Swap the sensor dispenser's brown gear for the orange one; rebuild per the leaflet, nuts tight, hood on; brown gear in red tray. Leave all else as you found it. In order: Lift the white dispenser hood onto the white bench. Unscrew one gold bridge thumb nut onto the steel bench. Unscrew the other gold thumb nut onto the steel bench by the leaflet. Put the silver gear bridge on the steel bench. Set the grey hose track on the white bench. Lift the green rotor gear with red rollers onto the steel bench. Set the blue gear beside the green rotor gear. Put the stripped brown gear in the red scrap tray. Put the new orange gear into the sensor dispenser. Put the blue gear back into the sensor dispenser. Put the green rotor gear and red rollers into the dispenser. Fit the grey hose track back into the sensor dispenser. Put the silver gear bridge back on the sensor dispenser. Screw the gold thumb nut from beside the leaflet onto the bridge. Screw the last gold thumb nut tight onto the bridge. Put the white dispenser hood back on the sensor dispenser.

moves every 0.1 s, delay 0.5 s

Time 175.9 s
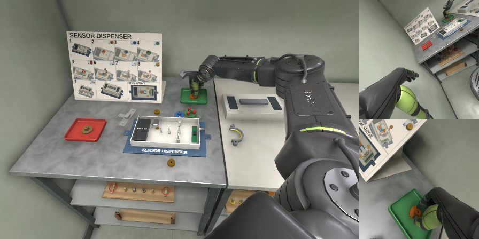C546 R520625416500600500473500596007t515531625i515563626m507543574r490540566l478539559e570552335 L379561215500600501508501400096t515512623i521394624m504394625r487393622l472396602e394571148 E464545

R501494499m500500497r500500497
R500484500t500506499m500500497l501501498
R500471500i501494499r500501498
R498461495
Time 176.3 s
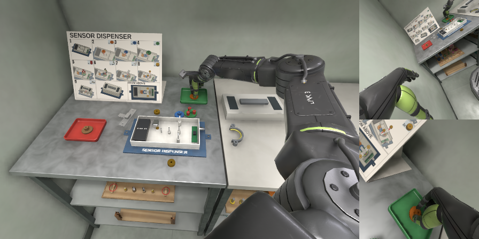C546 R520625416500600500473500596004t515533625i515560626m507543574r490540566l478539559e570552335 L379561215500600501508501400096t515512623i521394624m504394625r487393622l472396602e394571148 E464545

R494456487500502500500
R487463476500504500500
R480478465499506500500e507488496
R475491457499507500500e503490498
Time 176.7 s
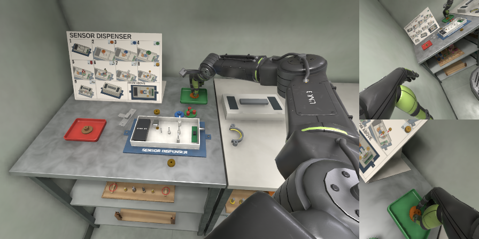C546 R520622416500600500473500596003t515534624i516560625m507544570r490540562l479540556e571551335 L379561215500600501508500400096t515512623i521394624m504394625r487393622l472396602e394571148 E464545

R473498455499507500500
R473500454499508500500
R473501454499508500500
R473501454499508500500
